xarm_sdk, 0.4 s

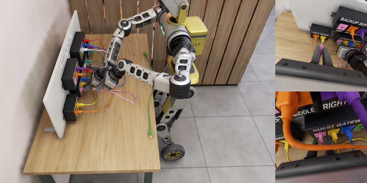R 588 118 64, 71 -7 -70, -10 -100 0, 23. L 499 276 204, 70 -10 -71, -13 -99 0, 11. Base. Camera 403 1137 1039, -9 -69 -72, -99 13 0
right.set_servo_cartesian([587.5, 118.3, 64.4, 179.7, -45.4, -5.3])
right.set_gripper_position(175)
left.set_servo_cartesian([498.9, 276.1, 204.0, 179.9, -45.1, -7.7])
left.set_gripper_position(83)
base.move(0.0, 0.0, 0.0)

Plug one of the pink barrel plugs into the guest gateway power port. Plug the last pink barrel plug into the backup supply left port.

right.set_servo_cartesian([517.3, 122.8, 80.4, 180.5, -45.9, -5.3])
left.set_servo_cartesian([511.0, 249.1, 210.8, 179.9, -45.0, -8.4])
left.set_gripper_position(0)
base.move(0.1, 0.0, 0.0)
